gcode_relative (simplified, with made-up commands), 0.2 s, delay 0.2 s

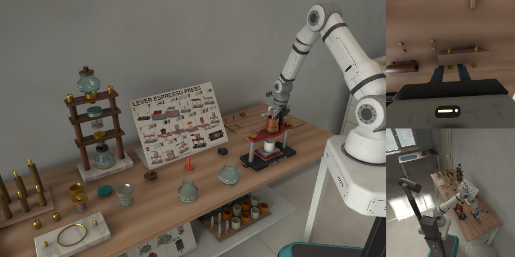R 300 -446 24, 4 -5 -100, -77 -64 0, 33. Base. Camera 536 899 717, 13 -87 -47, -99 -13 -2

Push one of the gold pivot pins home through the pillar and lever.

G91 G1 X0.0 Y-0.1 Z-0.7 A0.0 B0.0 C-0.5 S0.4
